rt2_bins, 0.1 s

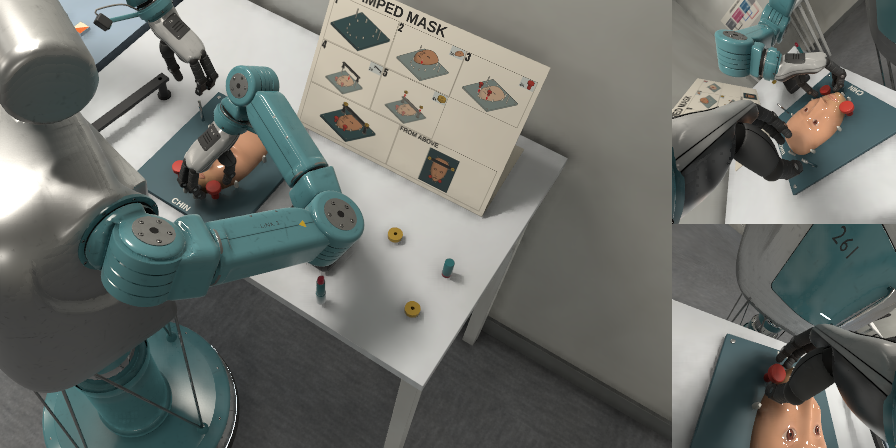R 312 -29 47, 0 0 -100, -96 27 0, 37, tips 15 21 124, 24 73 126, 6 73 125. L 400 131 133, 0 0 -100, -26 97 0, 38, tips 15 -20 125, 24 -73 125, 6 -73 125. Base. Camera -86 -738 1154, 38 38 -84, 72 -70 2

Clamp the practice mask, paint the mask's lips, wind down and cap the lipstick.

0 128 128 136 128 128 128 156 128 128 128 128 128 128 128 128 128 128 128 128 128 128 128 154 128 128 128 128 128 128 128 128 128 128 128 128
